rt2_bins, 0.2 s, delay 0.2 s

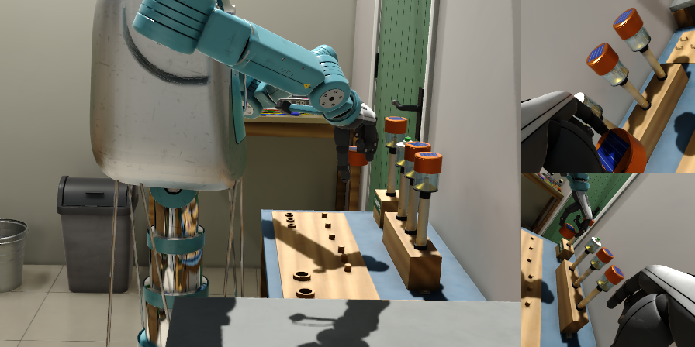R 346 -288 1062, 15 20 -97, 59 76 26, 46, tips 15 5 124, 15 88 126, 6 43 74. L 406 122 991, 0 0 -100, -93 37 0, 33, tips 15 -14 124, 15 -79 125, 7 -44 63. Base. Camera 134 -1652 1404, 3 97 -26, 100 -2 3

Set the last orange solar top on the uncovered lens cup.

0 128 128 128 128 128 128 134 128 128 128 128 128 128 128 128 128 152 131 152 128 128 128 210 128 128 128 128 128 128 128 128 128 128 128 128
